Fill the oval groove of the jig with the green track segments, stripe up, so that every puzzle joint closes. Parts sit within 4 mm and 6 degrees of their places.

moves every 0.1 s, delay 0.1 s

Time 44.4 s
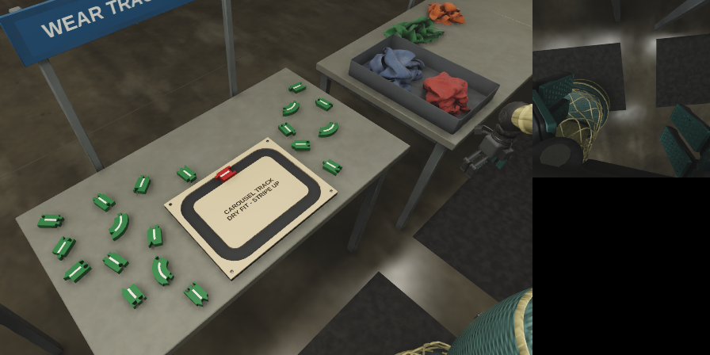C552 R679743453500600500594500535112e680620351

hold
R500498500
R500494500e500494500
R500487500e500487500
R500482500e500482500
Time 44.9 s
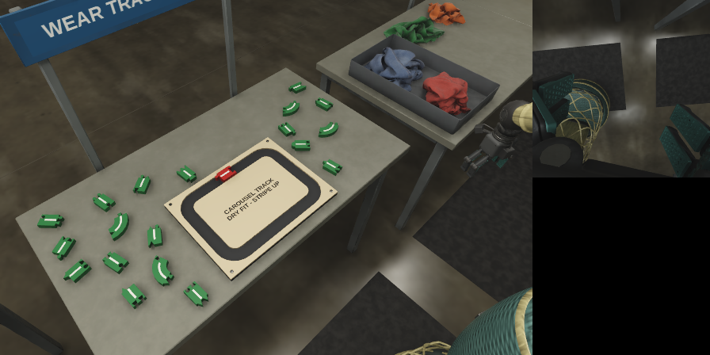C552 R679741453500600500594500535112e680619351

R499478499e500480498
R499475499e501479497
R500477500e501479499
R500480500e500480501
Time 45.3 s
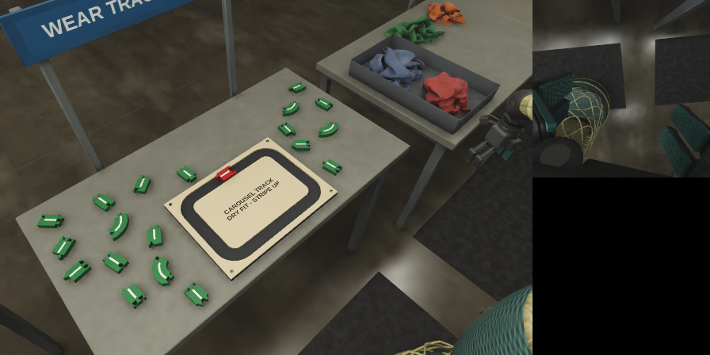C552 R679729452500600500594500535112e681608350

R500480500e500480501
R500480500e500480500
R500481500e500480501
R500481500e500480501
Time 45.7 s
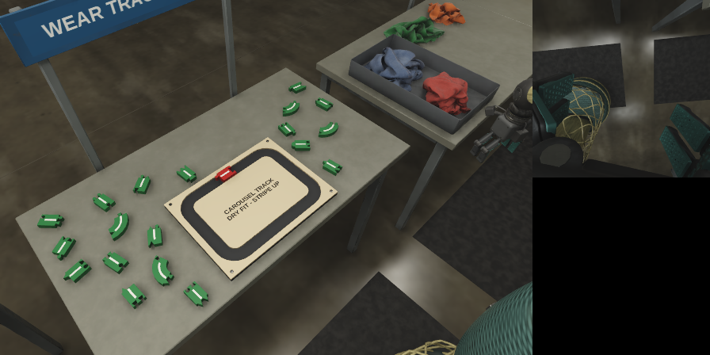C552 R679722453500600500594500535112e681601350

R500480500e500480500
R500479499e500480499
R500480499e500480500
R499480500e500480500
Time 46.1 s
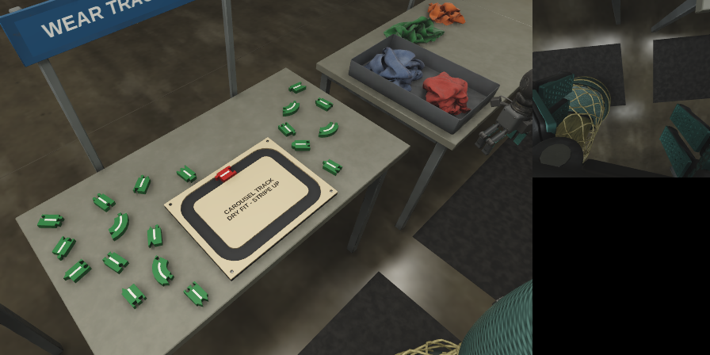C552 R679712452500600500594500535112e681590350

R499480501e500480501
R500480500e499480501
R500481499e499479501
R500483499e500479502
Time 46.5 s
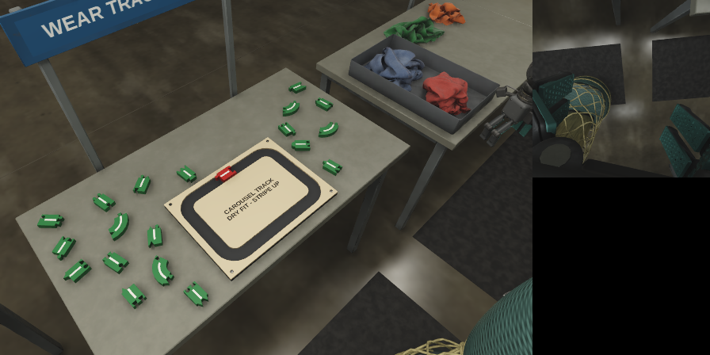C552 R679704453500600500594500535112e681584350

R500488500e500483503
R500494500e499492502
hold
hold
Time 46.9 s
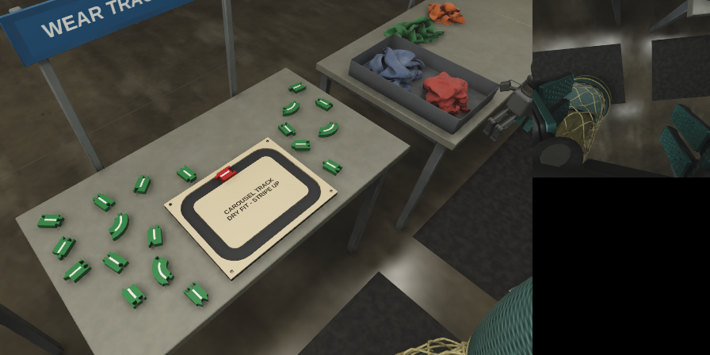C552 R679700453500600500594500535112e680577351

hold
R500499500
hold
B502500504
B507500513
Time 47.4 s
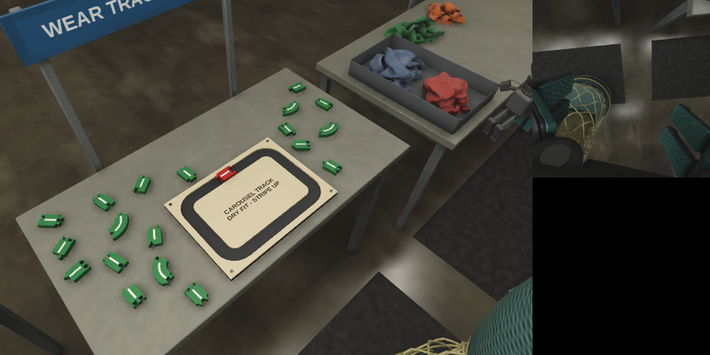C552 R679700453500600500594500535112e680577351

B513500524
R497501502 B519501535
B525501545
B530501553
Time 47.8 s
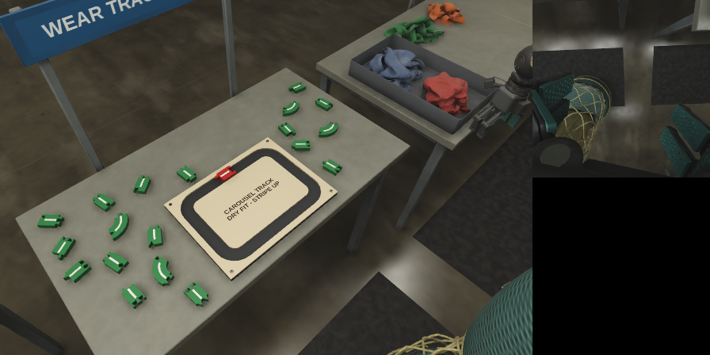C552 R662700459499600500590500544112e671577359

R498500500 B534502561
B538502569
B541503572
B542503576
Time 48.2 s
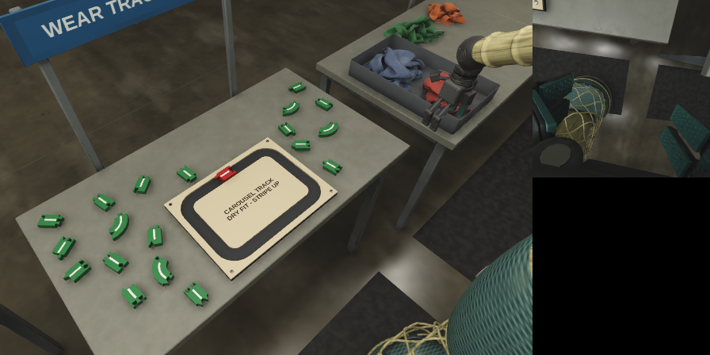C552 R629700467500600500582500558112e656577369

R499499499 B543503576
B543503576
B541503574
B539503570
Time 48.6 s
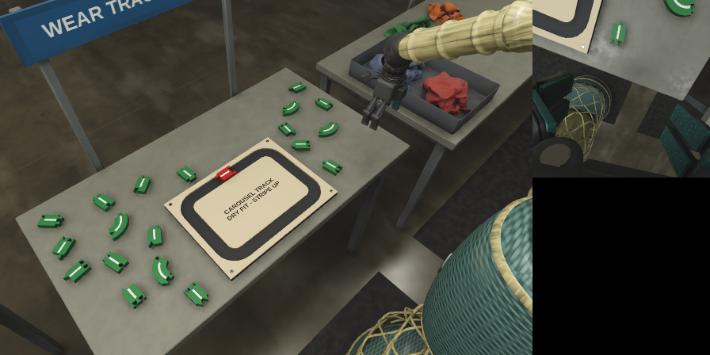C552 R581700468500600500566500575112e630577380

B536503564
B533502557
B528502548
R502499500 B522501539
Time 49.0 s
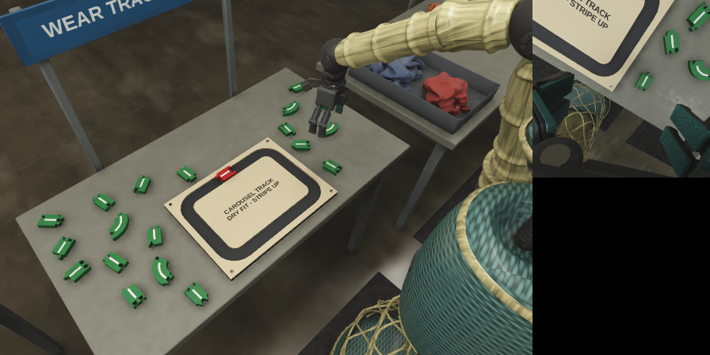C552 R540700461500600500549500587112e606577384

R502499500 B516501529
B510501519
R502499500 B504501508
hold
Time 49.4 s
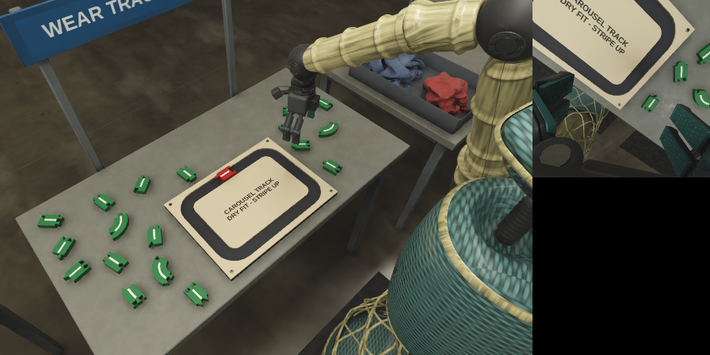C552 R522700455500600500541500591112e595577384

R502499500
hold
hold
R500500500
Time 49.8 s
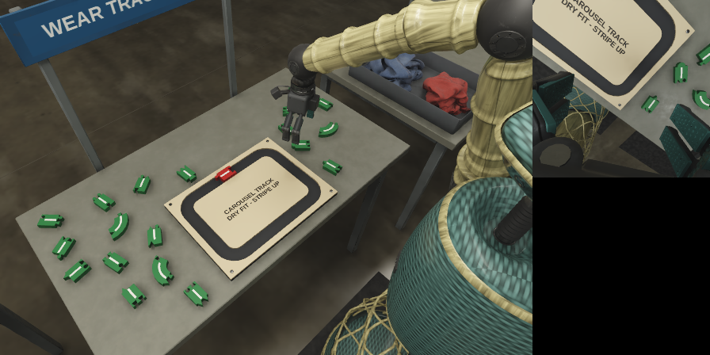C552 R522700455500600500541500591112e595577384

hold
hold
hold
R500501501 B500500500
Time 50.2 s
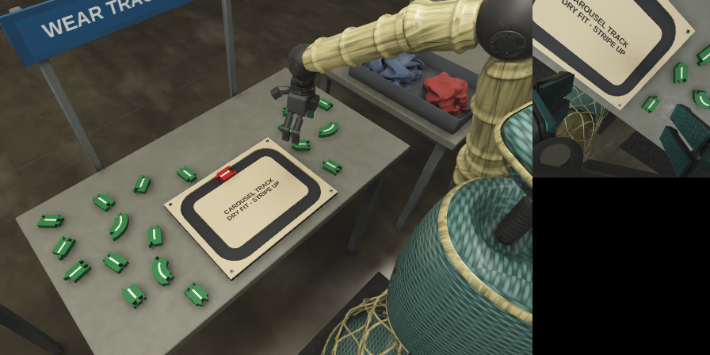C552 R522700455500600500541500591112e596577384

R501501503
R503504509500501500500
R506507516500502500500
R509512526500503500500
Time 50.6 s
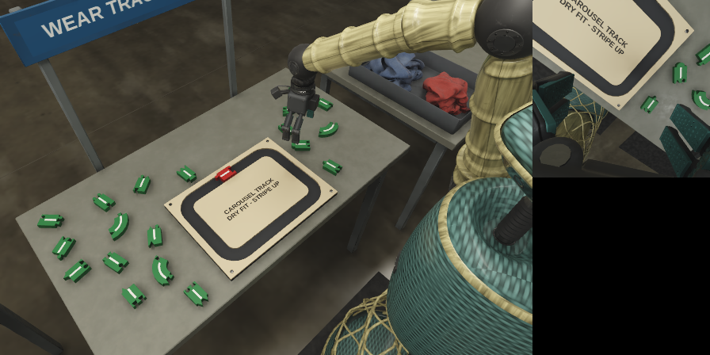C552 R523701456500600500541500591112e595577386

R512515534500504500500
R515519542500504500500
R517522548501504500500e487506538
R518524552501503500500e487508541
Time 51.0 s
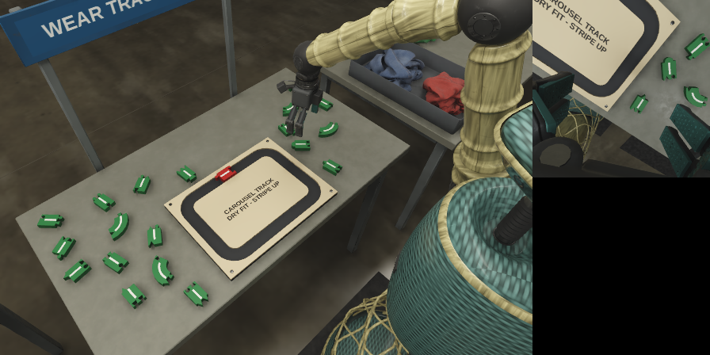C552 R528707471500600499546501589112e592578399

R518524553501503500500
R519524553501504500500
R519524553501504500500
R518524553501503500500
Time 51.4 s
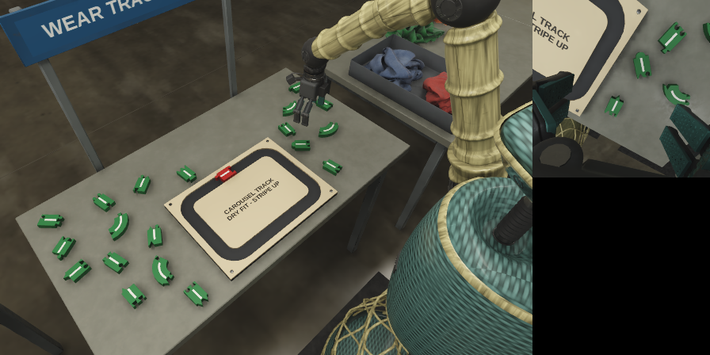C552 R536718494500600499551501586112e587582419

R518524554501503499500
R519525554501504499500
R519525554501504500500e495520545
R519524554501504500500e497522545
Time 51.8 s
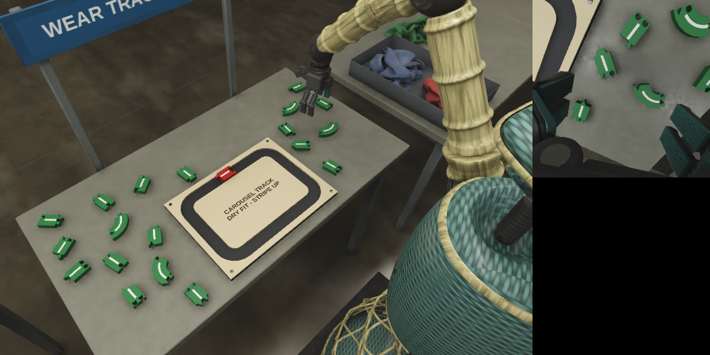C552 R544729518500600499555500583112e585589441

R518524554501504500500e500524545
R518524553501503500500e502526544
R518524552501503500500e502527542
R517523550501504500500e502527539
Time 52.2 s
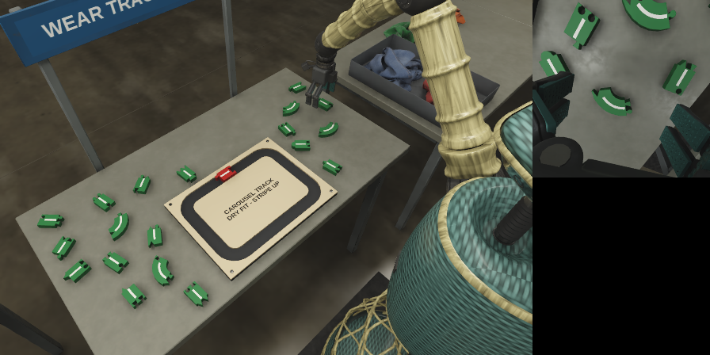C552 R552740542500600499560500580112e585600461

R515522545501504501500e503526535
R512520537501503501500e502523529
R509516529501503500500e502519522
R506511519
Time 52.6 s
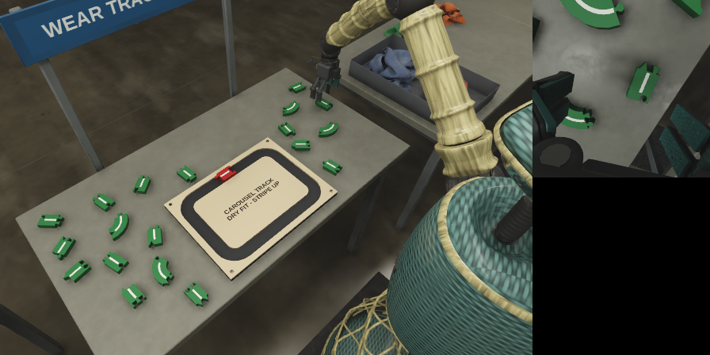C552 R559750562500600499564501577112e586611477

R503508510501502500500
R501504504
hold
hold
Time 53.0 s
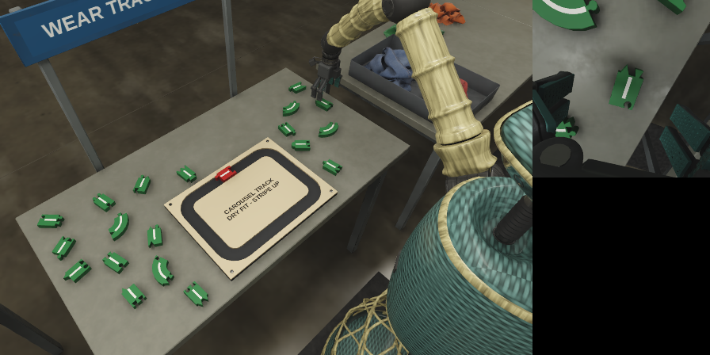C552 R561755568500600499566500575112e586616483

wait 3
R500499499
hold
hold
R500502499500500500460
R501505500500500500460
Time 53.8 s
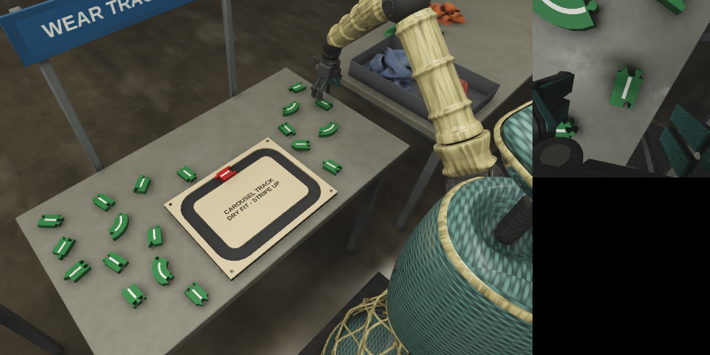C552 R561754568500600500566500575112e586616482

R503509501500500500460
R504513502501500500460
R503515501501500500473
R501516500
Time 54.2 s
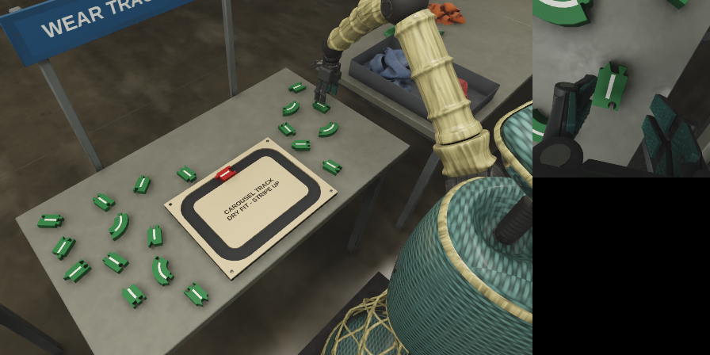C552 R562760569500600500566500575058e586619485

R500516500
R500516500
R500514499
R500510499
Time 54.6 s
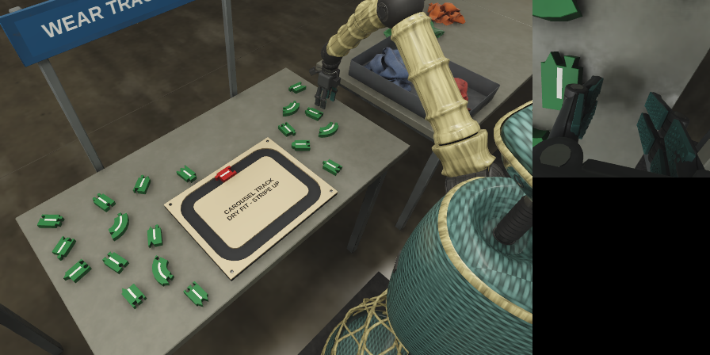C552 R562768569500600500566500575057e585623488

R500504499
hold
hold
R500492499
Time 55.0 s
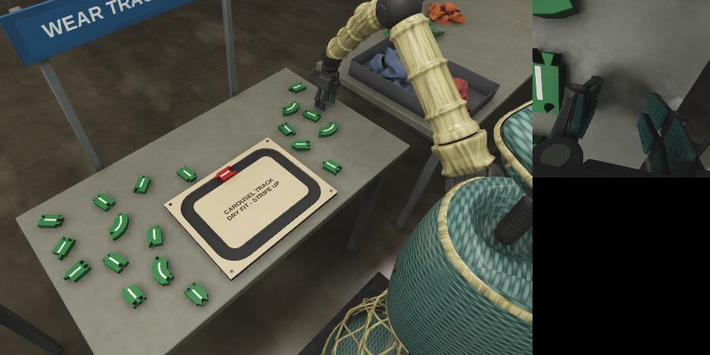C552 R562769569500600500566500575057e585624489

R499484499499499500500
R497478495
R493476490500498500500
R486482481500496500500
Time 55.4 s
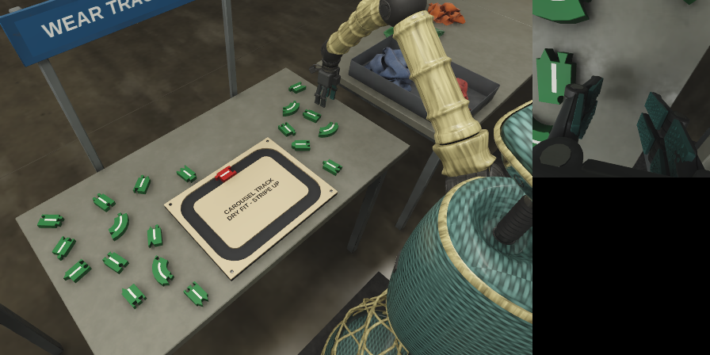C552 R561761567500600500565500576057e586619485

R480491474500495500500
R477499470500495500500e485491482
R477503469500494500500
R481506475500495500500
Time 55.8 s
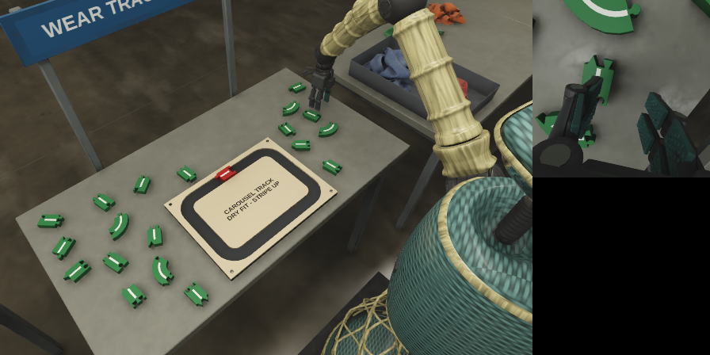C552 R552759557500600500560500580057e583615479

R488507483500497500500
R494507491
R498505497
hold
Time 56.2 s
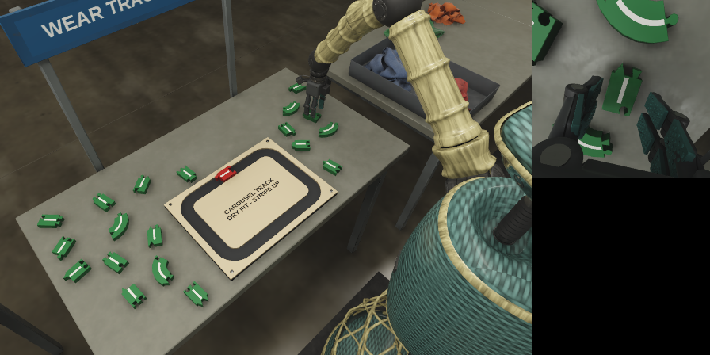C552 R548762550500600500556500583057e579614476

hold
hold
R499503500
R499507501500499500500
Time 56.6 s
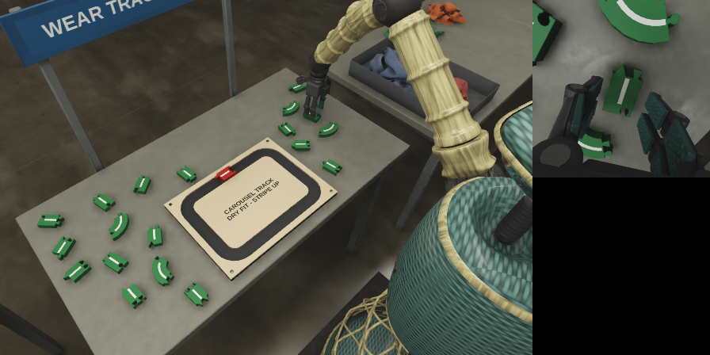C552 R548762550500600500556500583057e579615476

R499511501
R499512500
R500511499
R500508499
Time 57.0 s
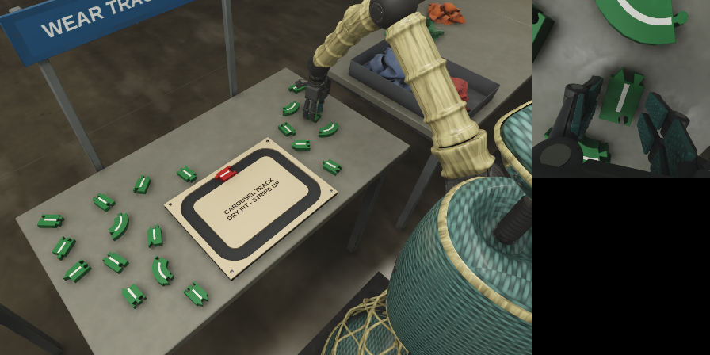C552 R547767551500600500556500583057e578617478

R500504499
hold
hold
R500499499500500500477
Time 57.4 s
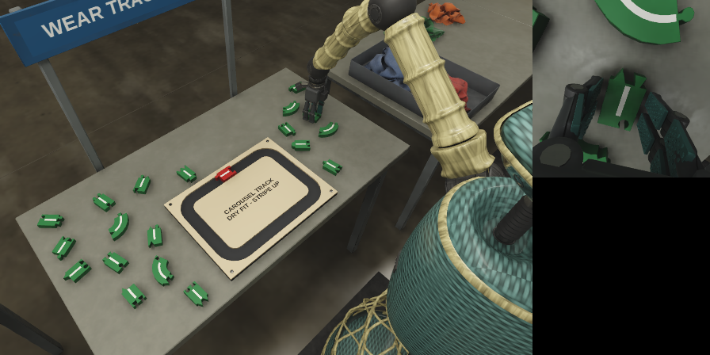C552 R547769551500600500556500583057e577619479

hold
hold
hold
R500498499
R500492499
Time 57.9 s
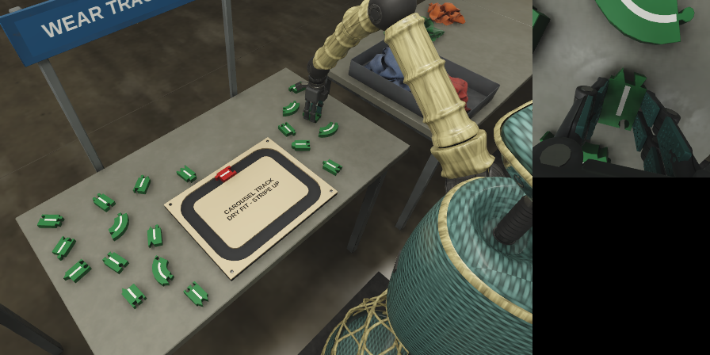C552 R547769551500600500556500583043e577619479

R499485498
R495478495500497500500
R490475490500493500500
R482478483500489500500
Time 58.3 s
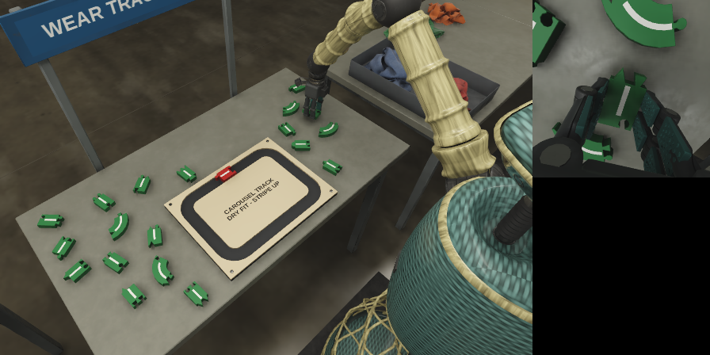C552 R546762549500600500553500585043e579615477

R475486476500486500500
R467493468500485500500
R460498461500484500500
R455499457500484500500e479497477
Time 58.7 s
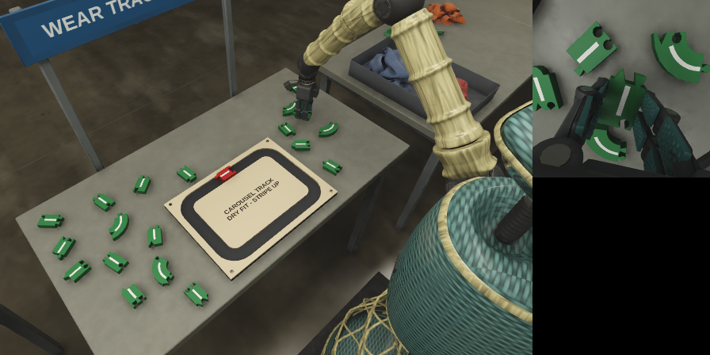C552 R531757535500600500531500595043e575609467

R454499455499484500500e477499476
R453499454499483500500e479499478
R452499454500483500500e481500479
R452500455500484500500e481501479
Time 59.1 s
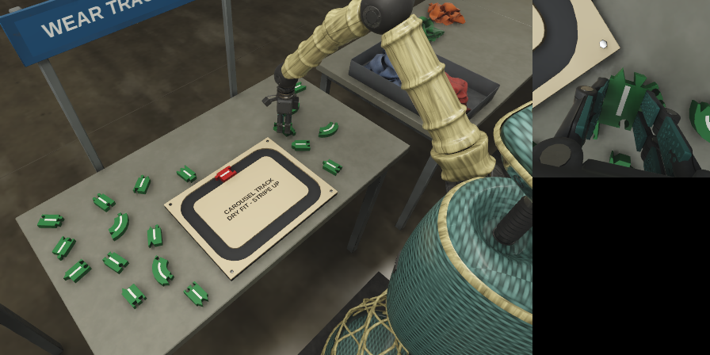C552 R513757517500600500509500600043e567609459

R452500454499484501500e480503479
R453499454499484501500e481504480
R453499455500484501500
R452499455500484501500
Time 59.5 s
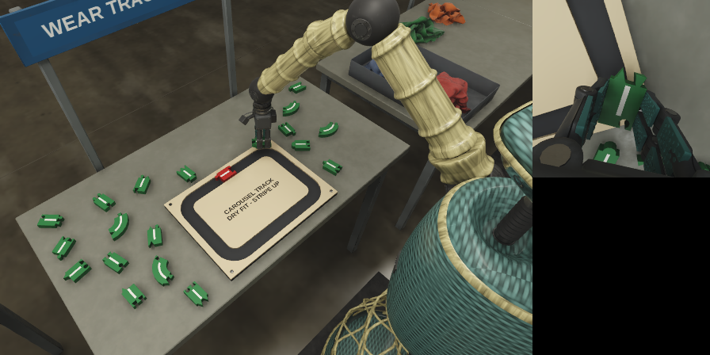C552 R492757497500600500484500599043e558610448

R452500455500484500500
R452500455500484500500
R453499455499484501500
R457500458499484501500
